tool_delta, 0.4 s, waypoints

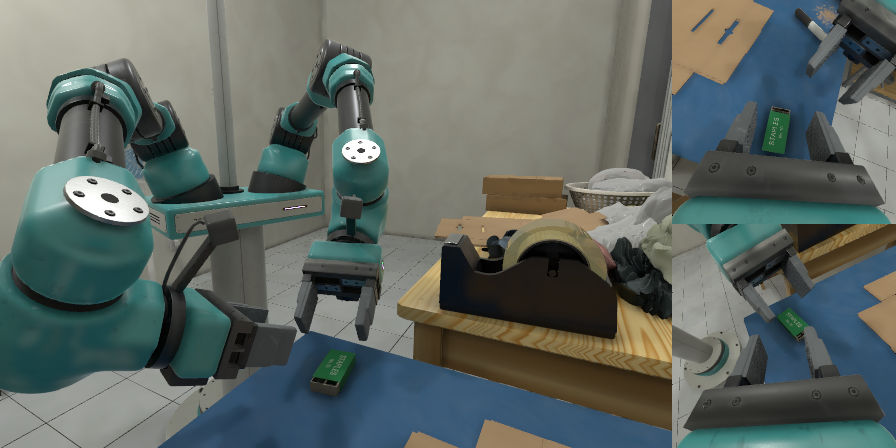R -77 199 370, 71 40 59, 64 1 -77, 48. L -7 209 418, -22 57 -79, -96 0 27, 62. Camera 979, 0 21 98, 100 1 0

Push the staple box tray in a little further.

L461497525510499493500
